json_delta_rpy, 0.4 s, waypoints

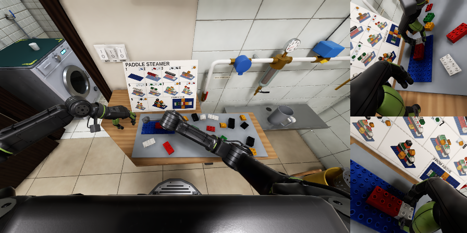R 456 36 37, 1 1 -100, 100 -2 1, 25, tips 15 26 124, 24 66 125, 7 67 125, -10 43 56, -22 42 51. L 412 246 101, 1 1 -100, -55 83 0, 41, tips 15 -19 124, 24 -75 125, 6 -75 125, -10 -40 66, -21 -39 59. Base. Head 0 54. Camera 94 2 609, 59 0 -81, 0 -100 0

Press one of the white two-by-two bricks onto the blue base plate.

{"right": {"position": {"x": -2.0, "y": -2.0, "z": -16.0}, "rotation": {"roll": -0.1, "pitch": 0.2, "yaw": -0.1}, "grip": 0.12, "thumb": {"thumb_x": 3.8, "thumb_y": 32.7, "thumb_z": -13.1}, "index": {"index_x": -2.6, "index_y": -18.2, "index_z": -6.8}, "middle": {"middle_x": -1.9, "middle_y": -16.2, "middle_z": -6.9}, "ring": {"ring_x": -0.2, "ring_y": -0.2, "ring_z": -0.1}, "little": {"little_x": 0.4, "little_y": 0.0, "little_z": -0.1}}, "left": {"rotation": {"roll": 0.1, "pitch": -0.2, "yaw": 0.4}, "thumb": {"thumb_x": -0.1, "thumb_y": 0.6, "thumb_z": 0.1}, "index": {"index_x": 0.0, "index_y": 0.1, "index_z": -0.4}, "middle": {"middle_x": 0.0, "middle_y": 0.3, "middle_z": -0.6}, "ring": {"ring_x": -0.1, "ring_y": 0.7, "ring_z": 0.8}, "little": {"little_x": 0.2, "little_y": -0.1, "little_z": 0.0}}, "base": {"forward": 0.5, "left": 0.1, "turn_left": 0.0}}
